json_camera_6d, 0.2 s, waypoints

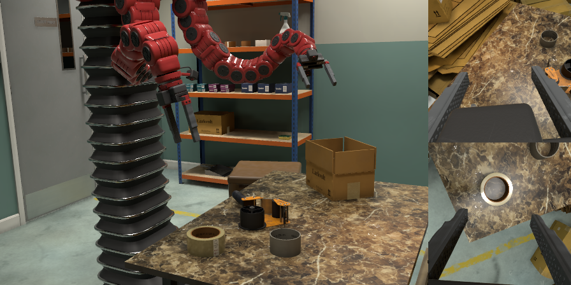R -73 -12 1229, 27 95 16, 59 -3 -81, 80. L 356 -199 1572, 14 73 -67, -99 10 -9, 80. Camera 535, -3 -98 -20
{"right": {"position": [-0.073, -0.012, 1.229], "rotation": [0.761, -0.318, 0.565, 0.588, -0.031, -0.809], "gripper": 0.080}, "left": {"position": [0.356, -0.199, 1.572], "rotation": [-0.004, -0.677, -0.736, -0.990, 0.104, -0.091], "gripper": 0.080}}

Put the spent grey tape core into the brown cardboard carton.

{"right": {"position": [-0.073, -0.012, 1.229], "rotation": [0.761, -0.318, 0.565, 0.588, -0.031, -0.809], "gripper": 0.080}, "left": {"position": [0.356, -0.199, 1.572], "rotation": [-0.004, -0.677, -0.736, -0.990, 0.104, -0.091], "gripper": 0.080}}
